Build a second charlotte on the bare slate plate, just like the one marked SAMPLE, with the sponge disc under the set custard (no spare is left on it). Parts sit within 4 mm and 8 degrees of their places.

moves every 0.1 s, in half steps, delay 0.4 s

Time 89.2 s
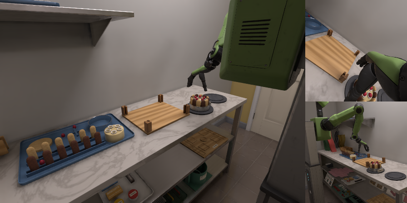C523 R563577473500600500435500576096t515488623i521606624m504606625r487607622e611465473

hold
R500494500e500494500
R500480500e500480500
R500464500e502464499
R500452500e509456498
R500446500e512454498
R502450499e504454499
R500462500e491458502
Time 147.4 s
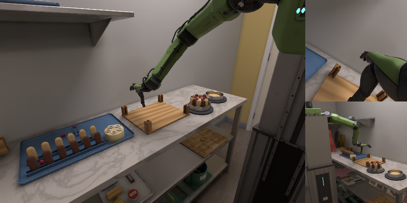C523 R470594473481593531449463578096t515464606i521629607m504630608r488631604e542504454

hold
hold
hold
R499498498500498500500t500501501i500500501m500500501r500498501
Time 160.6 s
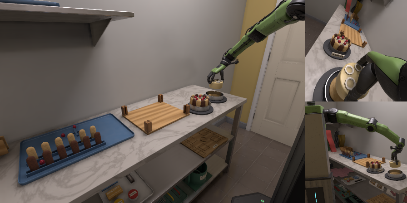C523 R623593551500600500402500481096t515490624i521603625m504599625r488594622e655504501

R499512498e500516500
R500530500e500532500
R500546500t501535504i498485503e500546500
R501552502e502548499
R501548502e500546500
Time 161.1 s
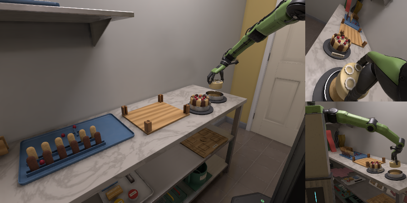C523 R623593551500600501402500481096t515490624i521603625m504599625r488594622e655504501

R498544501e500544500
R498540501e498544501
R500534500e497542502
R501518502e497528502
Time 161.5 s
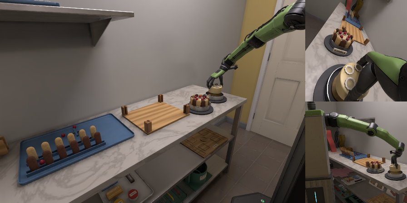C523 R623604551500600501402501481096t515489623i521603625m504599625r488594622e655512501

Re498510501
hold
hold
hold
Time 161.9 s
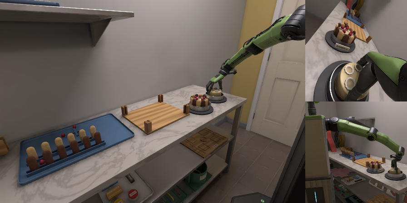C523 R623612551500600500402500481096t515489623i520603625m504599625r488594622e655522501

R500500500t500525504i499490502m501493500
Rt500507502i500497501m500498500r500499500
Rt500499500i500501500m500501500r500501500
Rt500498499i500503499m500502500r500503500
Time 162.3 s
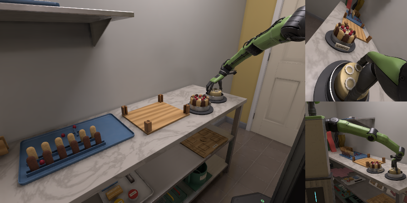C523 R623612551500600500402500481096t515489623i520603625m504599625r488594622e655523501

R500500500t500497498i500504498m500504500r500504500
Rt500495497i500505498m500505500r500506500
Rt500494496i500510495m500511497r500515498
Rt500497499i501512494r500514497
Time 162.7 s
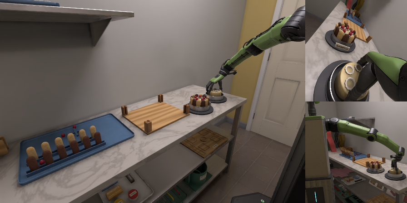C523 R623612551500600501402500481096t515487623i520604625m504600625r488594622e655523501

Ri501507496
Ri501502499r500504498
Ri500500499
hold
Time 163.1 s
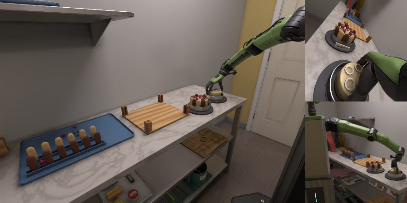C523 R623612551500600501402500481096t515482620i520608623m504608624r488606621e655523501

hold
hold
hold
hold
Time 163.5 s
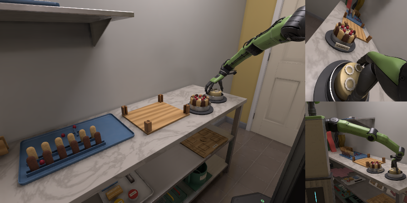C523 R623612551500600501402500481096t515482620i521608623m504612622r488613618e655523501

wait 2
R502490499e500490500
R502472499e500474500
R499456498e500460500
R499450498e498454501
R500454497e500454500
R500468497e502466499
R502486499
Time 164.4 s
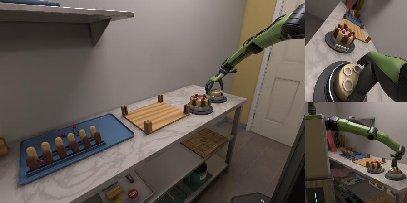C523 R623608551500600501402500481096t515482620i521608623m504612622r488613618e655521501

hold
hold
hold
hold
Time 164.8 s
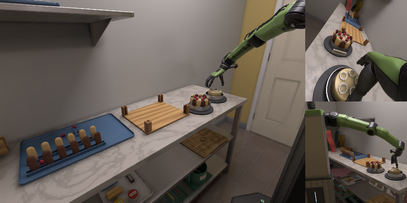C523 R623600551500600501402500481096t515482620i521608623m504612622r488613618e655511501

Ri500506497
Ri499505498m500493501r500498501
Rt500502501i498502499m500467497r500477503
Rt500504502i496498500m501443479r500445490
Rt500505503i496495502m502443456r502432460
Ri497496501r502454449
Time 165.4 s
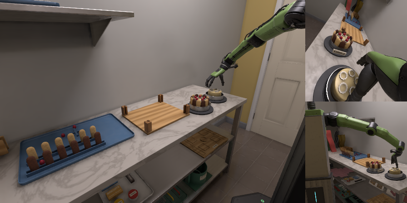C523 R623600551500600501402500481096t515482620i521608623m504612622r488613618e655511501

Rt500503501r502481462
Rm501498493r501497485
Rm501499494r501499494
Rr500500495 B500500500
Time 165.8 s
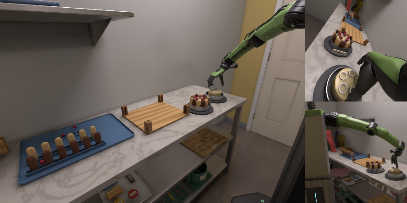C523 R623600551500600501402500481082t515485622i517608623m505556603r488558608e655511501

B503500504
B511500511
B522500519
B532500524
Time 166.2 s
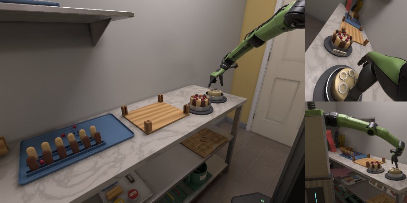C523 R623600551500600501402500481072t515488623i516605624m506544578r490540570e655511501

R489500496 B540501529
B548501538
R496498498 B555501545
B561502551
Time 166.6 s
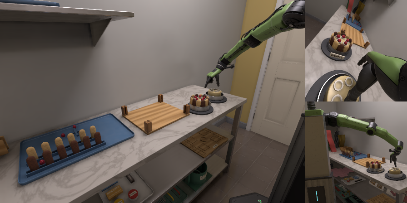C523 R611600548500600500403500476072t515488623i516605624m507544575r490540566e645511499

B565502558
B567502561
R499498496 B569503564
B569503566
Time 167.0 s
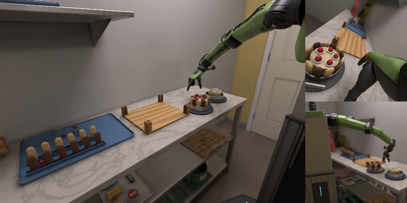C523 R571600535500600500407500464072t515488623i516605624m507544574r490540566e611511491

B567503565
R500498497 B564503562
B560502558
B553502552
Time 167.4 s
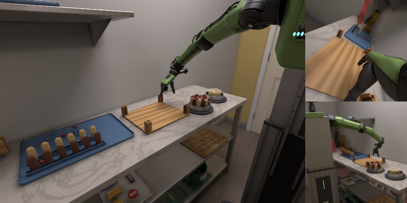C523 R515600506500600501415500448072t515488623i516605624m507544574r490540566e564511471

B546502547
R505498503 B539501539
B530501528
B520500520
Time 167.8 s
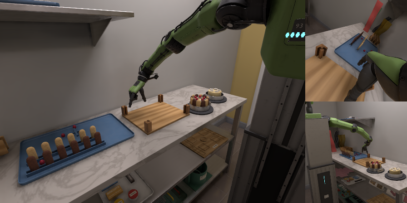C523 R468600469500600501426501433072t515488623i516605624m507544574r490540566e522511443

R505498503 B511500511
R508498507
hold
hold
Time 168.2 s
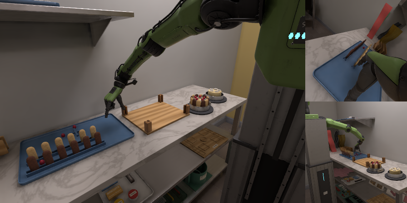C523 R442600441500600501434501425072t515488623i516605624m507544574r490540566e499511422

hold
B500500500
Rt500504501i499496501
R499496496500494503500t500513502i499483502
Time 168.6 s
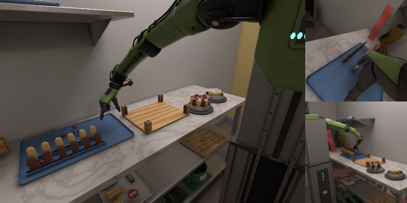C523 R439600438500600501435500424072t515488623i516605624m507544574r490540566e496511419

R497494490499484506500t500515501i500482501
R492488481500472510500i500486501
R489484470501462514500i500488500
R487482464501456517500i500487500
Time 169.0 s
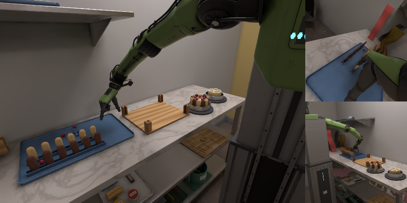C523 R439600438500600501436500424071t515488623i515605624m507544574r490540566e496511419

R488482463501452520500t500501498i500488500
R490480462500450523500t500509500i500488500
R489478460499450524500t500512500i500495500
R490480462499452524500t500511500i500495500
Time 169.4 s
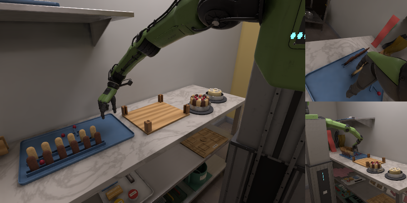C523 R437598434493600500451497413045t515505626i515585626m507544574r490540566e494510418

R490480462500452523500t500510500i500496500
R492480461499452524500t500510500
R493480462499452524500t500501500
R493480462500454526500t500508498i501490497m500500498r500501499
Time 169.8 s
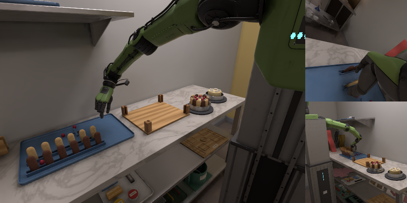C523 R434594426477597495486492401031t515511625i515570626m507544574r490540566e491508417

R493480462498454527500t500505500i500499500m499500500r500501500
R494482467499458524500t500508499i501494499m500500499
R494486474498464520500t499498500i499505501m500500501r500500501
R497490480498474514500t499500500
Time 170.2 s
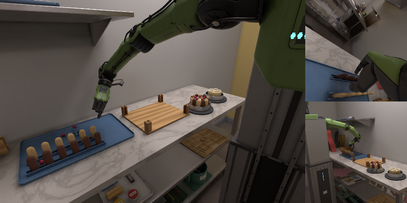C523 R431589417464592484523492403019t515522625i515567626m507544574r490540566e488505416

R497494487499484508500t500499501
R499496493501492504500
hold
hold
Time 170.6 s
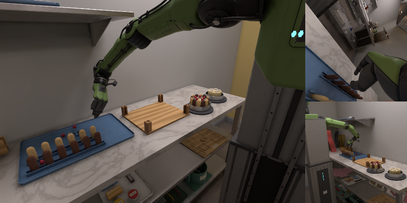C523 R430585410455584471553499415011t515527624i516562625m506544573r490541566e485502414

hold
R500504500
R500518500e501518502
R500534500e500536500
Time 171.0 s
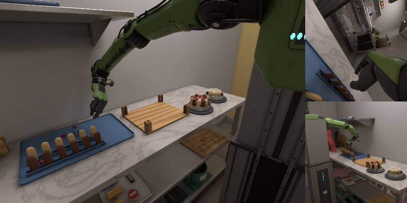C523 R429585408454582467559501420014t515526625i515566625m506544574r490540566e484501414

R500548500e501546502
R498556501e504548502
R500554500e504548502
R500548500e501546502
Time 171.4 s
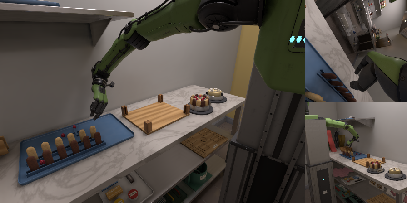C523 R429587408454582467559501419014t515526625i515566625m506544574r490540566e484503414

R498546501e500544500
R498546501e500546500
R498540501e500544500
R498526501e499536498
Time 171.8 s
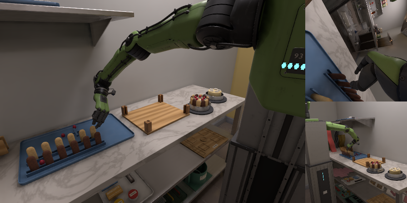C523 R429599408453582468559501419014t515526625i515566625m506544574r490540566e485513414

hold
hold
hold
hold
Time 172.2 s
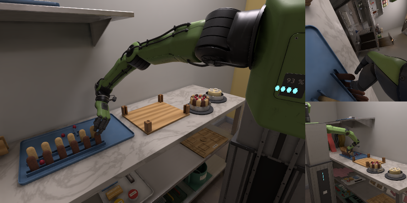C523 R429608408454582467559501419014t515526625i515566625m506544574r490540566e484523414

hold
Rt500507499i500496500
hold
R502500499t500506500
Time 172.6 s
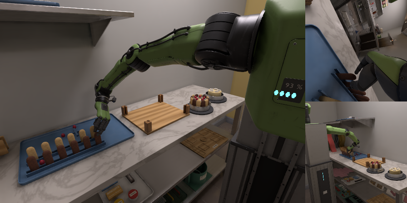C523 R429608408454582467559501419014t515526625i515566625m506544574r490540566e484525414

Rt500504500i501496500
Rt500503500i501496500
Rt500504500
Rt500504500i500496500
Rt500504500i500496500
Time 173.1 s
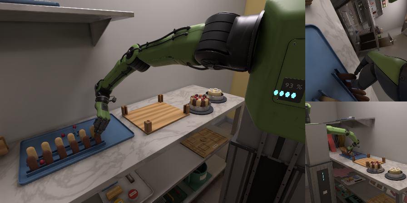C523 R429608408454582467559501419006t515533624i515563625m507544574r490540566e484525414

Rt500502499i500498499
Rt501506498i501494498m500500498r500500498
Rt501508497i501492497m500500497r500500497
hold
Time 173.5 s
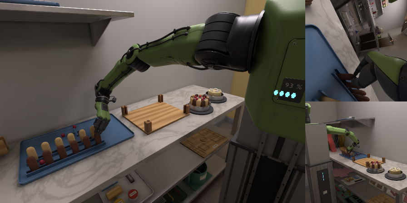C523 R429608408454582467559501419001t515536625i516559625m506544574r490540566e484525414

Rt500509497i501492497m500500497r500500497
Rm500500497r500500497
Ri502491497m500500497
R500498500t501509497m500500497r500500497
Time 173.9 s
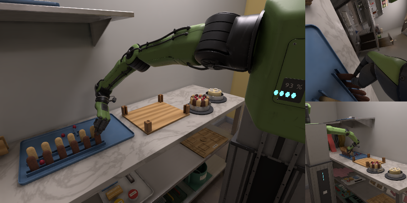C523 R429608408454582467559501419000t515537624i516558625m507544573r490541565e484525414

R500488500m500500497e500490500
R500474500i501491497m500500497r500501497e500474500
R502458499e500462500
R503446498m500500497r500501498e499456498
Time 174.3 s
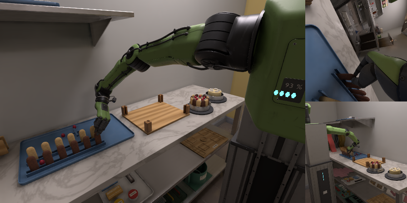C523 R429608408454582467559501419000t515537624i516558625m507544569r490541561e484525414

R502442499e499452498
R502448499m500501498r500501498e499454498
R503454498e500456500
R503452498e500456500
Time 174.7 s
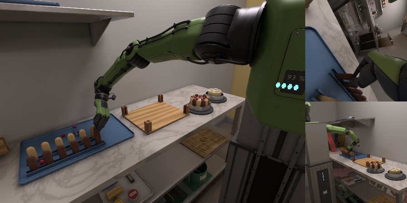C523 R429603408454582467559501419000t515537624i516558625m507544566r490541558e484520414

R503452498e500456500
R503458498e501456502
R503470498e504464502
R502486499
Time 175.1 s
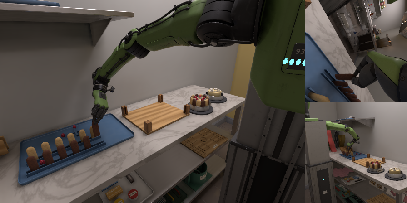C523 R429592408454582466560500420000t515538624i516558625m507545563r490542556e484510413

hold
hold
hold
hold
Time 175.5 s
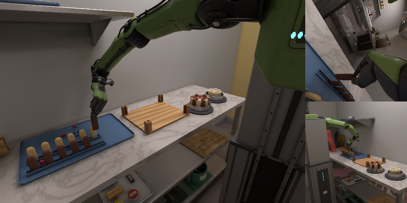C523 R429583408454582467559500419000t515538624i516558625m507545563r490543556e484500414

hold
B498500494
B493500483
B488500469
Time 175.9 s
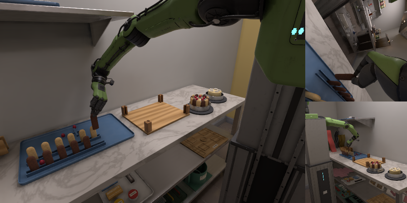C523 R429583408454582467559501419000t515538624i516558625m507545563r490543556e484500414

R505498506 B484501458
R506498508 B480501447
B477501439
R503500500 B474502432
